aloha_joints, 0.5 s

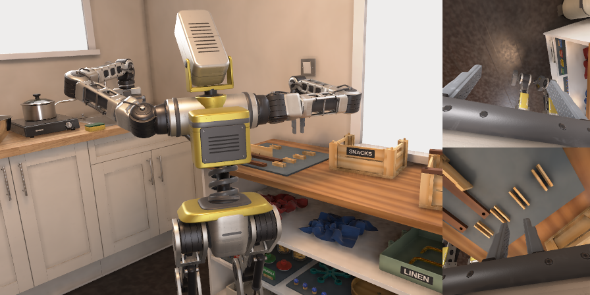R joints 68 87 -58 108 -88 101 19, 356 -437 141, -1 0 -100, 2 -100 0, 25. L joints 125 49 -110 89 -68 97 -142, 463 275 251, 0 0 -100, 0 -100 0, 110. Torso joints 346. Base. Camera -1210 226 509, 95 -19 -25, -21 -98 -6
[2.181, 0.851, -1.922, 1.551, -1.183, 1.701, -2.485, 1.00, 1.195, 1.512, -1.013, 1.877, -1.534, 1.758, 0.338, 0.23, 0.346, 0.000, 0.000, 0.000]

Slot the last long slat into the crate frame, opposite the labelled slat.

[2.179, 0.853, -1.923, 1.553, -1.183, 1.698, -2.485, 1.00, 1.282, 1.112, -1.099, 1.703, -1.668, 1.794, 0.247, 0.23, 0.347, 0.000, 0.000, 0.000]
